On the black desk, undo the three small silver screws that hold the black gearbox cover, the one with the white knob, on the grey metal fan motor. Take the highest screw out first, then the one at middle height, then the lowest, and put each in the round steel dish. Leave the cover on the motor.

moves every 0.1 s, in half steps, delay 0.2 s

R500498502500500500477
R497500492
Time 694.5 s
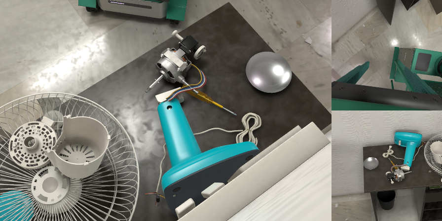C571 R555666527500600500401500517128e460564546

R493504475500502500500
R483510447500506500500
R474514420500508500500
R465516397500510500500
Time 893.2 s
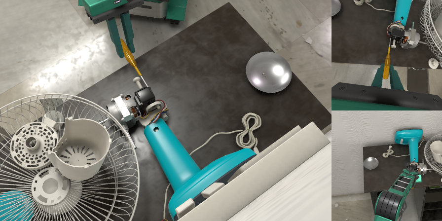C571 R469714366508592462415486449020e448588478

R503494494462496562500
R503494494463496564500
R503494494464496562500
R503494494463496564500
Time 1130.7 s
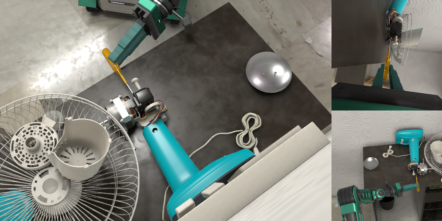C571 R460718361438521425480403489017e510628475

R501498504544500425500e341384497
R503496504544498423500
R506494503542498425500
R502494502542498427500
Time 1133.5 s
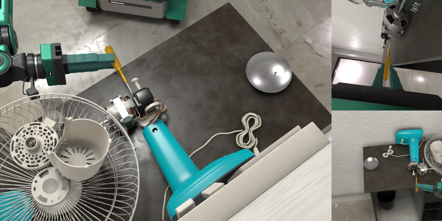C571 R462718362597517518485598492017e383686451

R504496503
R504496503
R506496499
R506496499
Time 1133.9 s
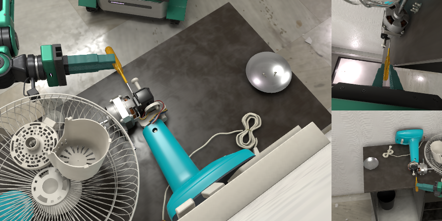C571 R462718362597516519485599492017e385687450

R506496501
hold
hold
R506496501492502513500
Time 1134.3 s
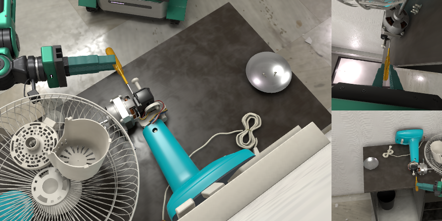C571 R462718361597517519485598492017e387687449

R504496499482502528500
R504496497476502541500
R504496497469502548500
R504496497467502554500
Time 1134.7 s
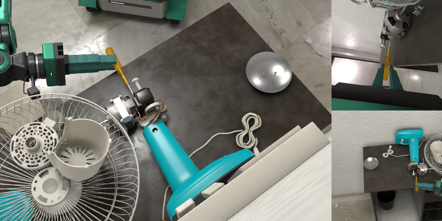C571 R462718361595526518476596487017e385679450

R504496497467502554500
R503496494469500552500
R503496494469500552500e610368506
R504496497467500552500
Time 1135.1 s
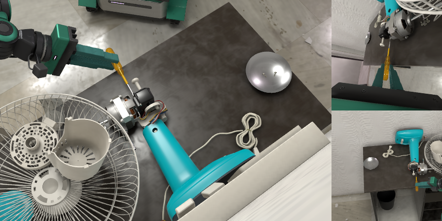C571 R462718361579561509444577469017e389644453

R504496497464500556500
R505496495464500560500
R503494494463498564500
R503494494461498565500e651444536
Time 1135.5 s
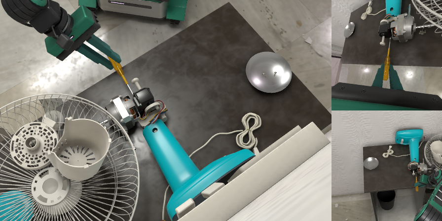C571 R462719361550586492421542455017e414611460

R503494494461498563500
R503494496461496563500
R503494496461496565500
R503494496461496567500
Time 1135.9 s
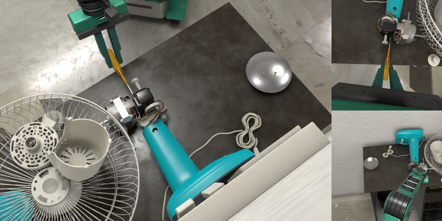C571 R462719361507594467413490452017e445594472

R503494496461496567500
R502494498461496569500
R504494499463496570500
R502494498463496568500
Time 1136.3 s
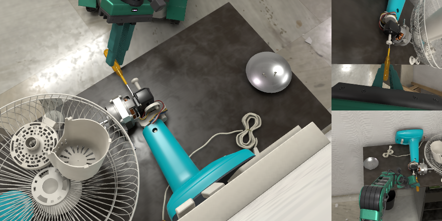C571 R461719360466575443430439462017e474596477

R504494499465496564500
R504494499473496553500
R504496499481498538500
R504496499489496521500
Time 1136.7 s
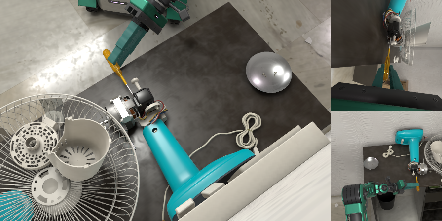C571 R461718360440534428468407483017e503619475

hold
hold
hold
R500498502
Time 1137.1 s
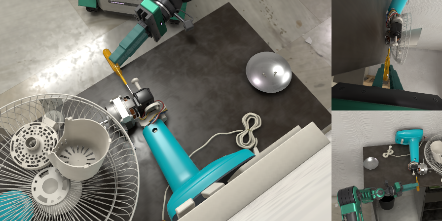C571 R461718360435516426485402492017e512633474

R497498508503496496500
R497498510510498483500
R497498510519500466500
R497498506529500447500e403388501
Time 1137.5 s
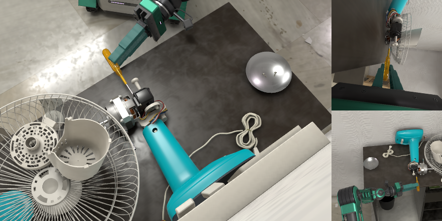C571 R461718361437519425482402490017e509628475

R499498506539500435500
R503498504544500427500
R502496502544500423500
R504496503542498425500
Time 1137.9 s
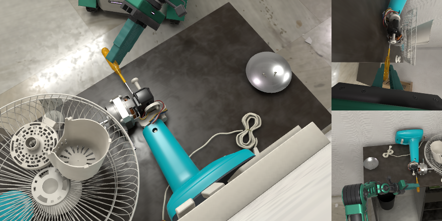C571 R460719362448551432453416473017e493608477

R502494502542498429500
R502494502540498429500
R502498502537498432500
R497498504537498434500
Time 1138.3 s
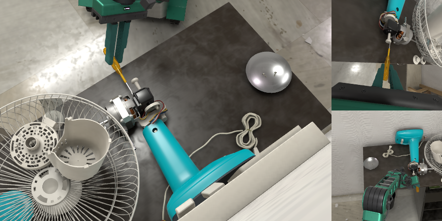C571 R461718362491590457417469453017e454591476

R499500504537498434500
R497498504539500433500
R497498504537500434500
R494500503534500440500
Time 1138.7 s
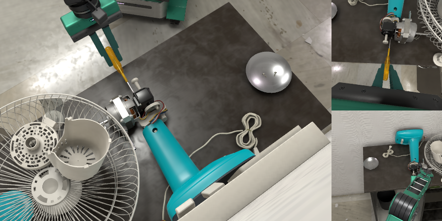C571 R462718362534592483415522451017e423603464

R496500501530500443500
R498500502529500447500
R497500504529502447500
R497502504531502446500e430726467
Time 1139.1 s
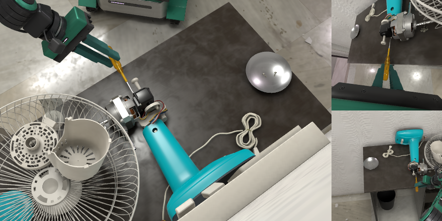C571 R462718362569573503434564462017e395633454

R497502504531502446500e457722476
R499500506529500447500e491708479
R501500508527500451500e523682481
R503502508523500461500
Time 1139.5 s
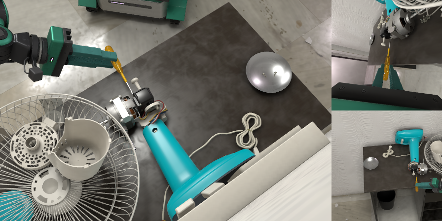C571 R461717362590540515463591479017e382670451

R503502504515500476500
hold
hold
R503498504
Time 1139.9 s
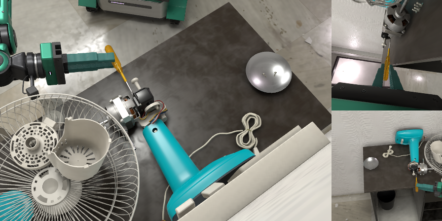C571 R461718362597516519485599492017e384686451

hold
hold
hold
R502496502
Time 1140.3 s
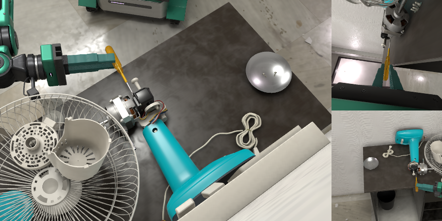C571 R462718362597516519485599492017e384686450

hold
R502496502
R504494501
R506496499
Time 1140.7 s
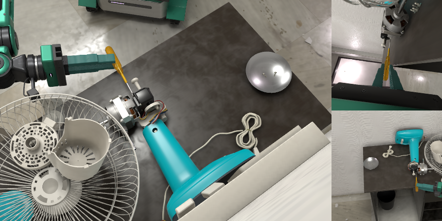C571 R462718362597516519485599492017e385686450

R506496499
R504496501
hold
hold
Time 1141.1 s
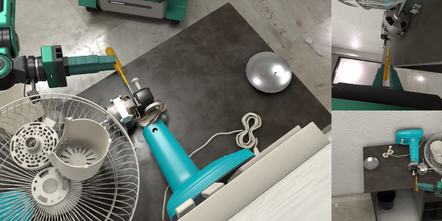C571 R462718361597516520485599492017e387687449

R506496501492502513500
R504496499482502528500
R504496497474502543500
R504496497469502548500
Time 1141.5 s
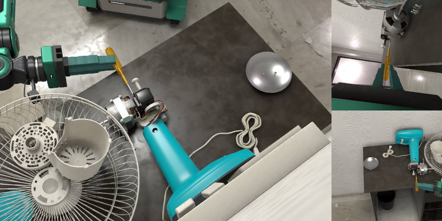C571 R462718361596519519482598490017e386685449

R504496497469502552500
R504496497467502552500
R504496497467500552500
R504496497467500554500e610362508
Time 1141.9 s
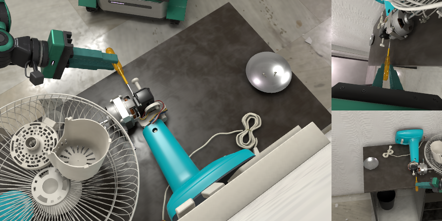C571 R462718361581557511448580471017e389645453

R504496497467500554500
R504496497464500558500
R503496494462498562500
R503494494461498565500
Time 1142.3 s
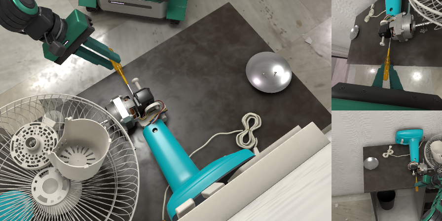C571 R462719361553584494422546457017e414610461

R503494494461498565500e655446535
R503494496461496565500e639472528
R503494496459496565500
R503494496461496567500
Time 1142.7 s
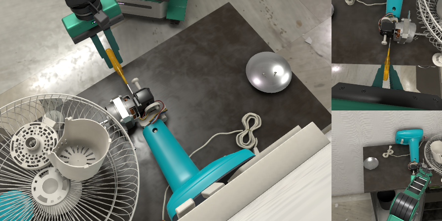C571 R462719361516595473413501452017e439595470

R503494496463496568500
R502494498461496567500
R504494499461496569500
R502494498463496568500
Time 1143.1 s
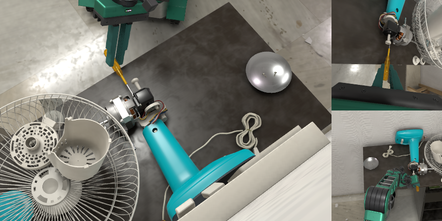C571 R461719361468577445428443460017e474597477

R502496498463496568500
R504494499466496562500
R504496499473498551500
R504494499483496534500
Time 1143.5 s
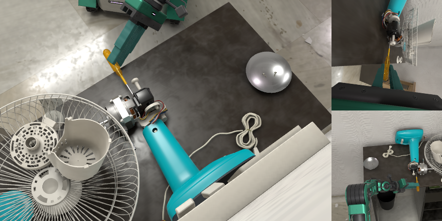C571 R461718360443543430460411478017e497613475

hold
hold
R501498504500498502500
R497498508500498498500
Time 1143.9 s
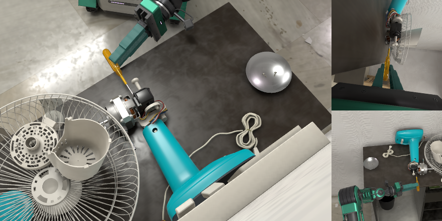C571 R461718360436517425484402491017e511632474

R497498510508498485500
R497498508521498466500
R497498506531500448500e401384503
R499498506539500435500e368372505
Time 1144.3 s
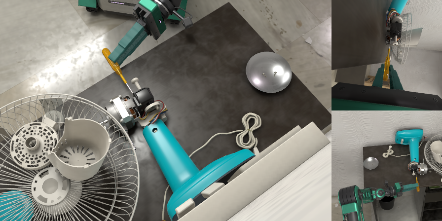C571 R461718361437521425480403489017e509628474

R503498504542500427500e345388500
R501496504544500423500
R502496502544498425500
R504494503542498429500
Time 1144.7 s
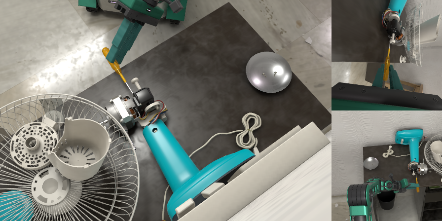C571 R460719362455563436442425468017e484601478

R502496502539498431500
R499496504537498430500
R497498504537500432500
R498498502537500434500
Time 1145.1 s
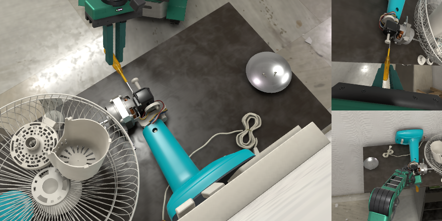C571 R461718362496592460416475452017e453591476

R498500502539498435500
R497500504537498434500
R496500503534500438500
R496498503530502443500
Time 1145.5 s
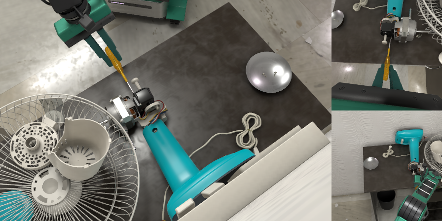C571 R462718362545589489419535453017e415610461

R496500503529502447500
R497500504529500447500
R499502504529500447500e434720465
R497502504529502447500e461716475
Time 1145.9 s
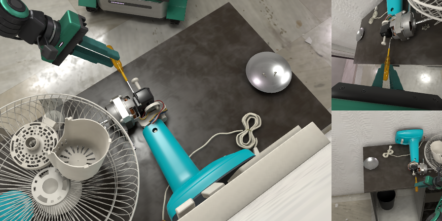C571 R462717362575566507440572466017e390642453

R497500506529502447500e493702479
R501502506529500451500e521684481
R503500506524500459500
R503500504513500476500
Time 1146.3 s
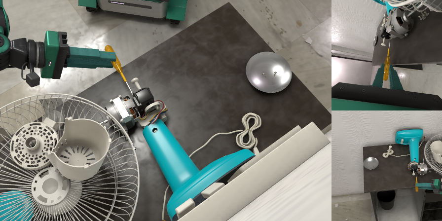C571 R461717362593532517471594483017e382676451

R503498504
R506496503500500500500
hold
hold
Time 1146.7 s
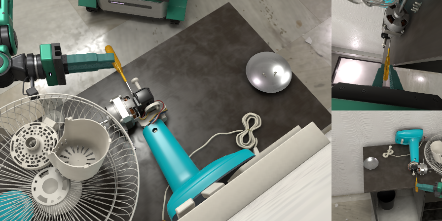C571 R461718362597516519485599492017e384686451

hold
hold
R501496504
R500496502
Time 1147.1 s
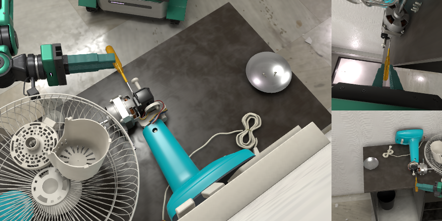C571 R462718362597516519485599492017e384686451

R502496502
R504496501
R506496499
R506496499
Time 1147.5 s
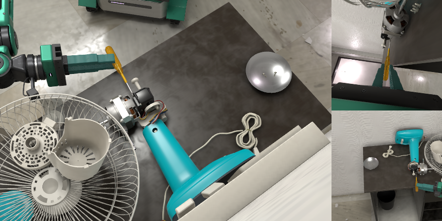C571 R462718362597516519485599492017e385686450

R506496501
hold
hold
R504496499492500513500
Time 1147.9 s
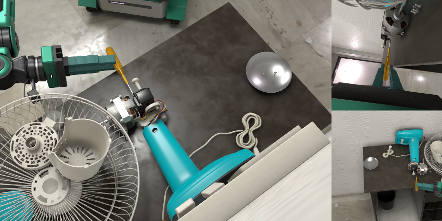C571 R462718361597516519485599492017e386686449

R504496499482500528500
R504494497476502543500
R504496497471502549500
R504496497467502552500
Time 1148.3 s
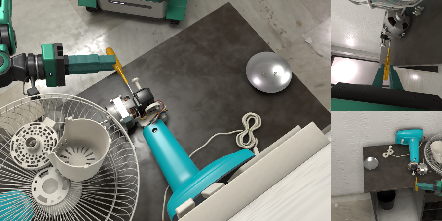C571 R462718361593531518472595484017e385672450

R504496497467502552500
R504496497469500550500
R504496497467500554500
R504496497464500556500e629366515
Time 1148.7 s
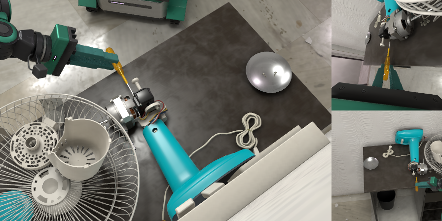C571 R462718361576565508441573467017e393636454

R504496497464500560500
R504496497462498562500
R504494497461498565500
R503494496461498565500
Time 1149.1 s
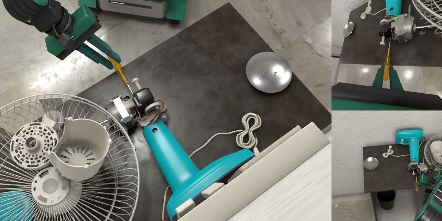C571 R462719361549587491420540455017e413611461

R503494496461496565500
R503494496461496565500
R504494497461496567500
R502494498461496567500
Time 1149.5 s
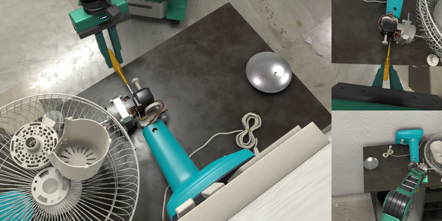C571 R462719361500593463414481452017e454592475

R504494499461496567500
R504494499463496568500
R504494499463496568500
R502494498463496568500
